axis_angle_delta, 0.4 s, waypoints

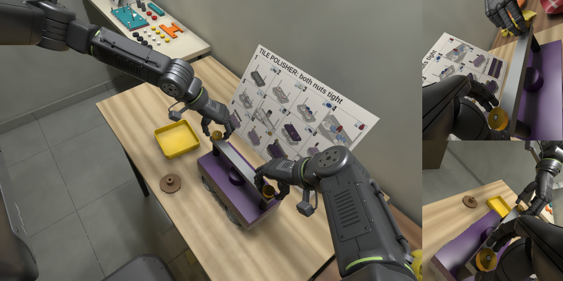R 499 -97 171, -4 0 -100, -15 99 1, 37, tips 13 14 105, 20 64 105, 5 64 105, -8 34 55, -18 33 50. L 505 115 171, 2 0 -100, -71 71 -2, 36, tips 13 -15 105, 20 -64 105, 5 -63 105, -8 -34 55, -18 -33 50. Base. Camera 213 -239 724, 38 49 -79, 80 -60 0

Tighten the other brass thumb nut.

right position: -0.1 -0.1 -0.2; rotation: -0.20 -0.95 -0.23 2.3; gripper: 2.6; thumb: 0.0 0.7 0.0; index: 0.0 -0.5 0.0; middle: 0.0 -0.5 0.0; ring: 0.0 0.0 -0.1; little: 0.0 0.0 0.0
left position: 0.1 -0.1 -0.2; rotation: 0.15 0.90 -0.40 1.2; gripper: 2.5; thumb: 0.0 -0.6 0.0; index: 0.0 0.5 0.0; middle: 0.0 0.5 0.0; ring: 0.0 0.0 -0.2; little: 0.0 0.0 0.0
base: 0.0 0.0 0.0
